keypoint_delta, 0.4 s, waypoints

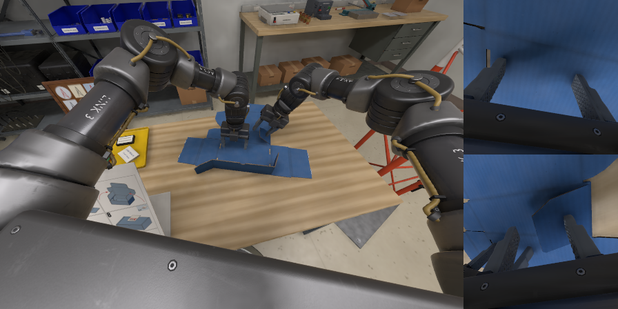R 137 508 511, -42 91 7, 90 42 -14, 60. L 13 542 452, 0 100 0, 99 0 -14, 88. Base. Head 10 54. Camera 559, 0 80 59, 100 0 0

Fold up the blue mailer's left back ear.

R456487427527534495595503484 L430490560473499505529499498 B500500501
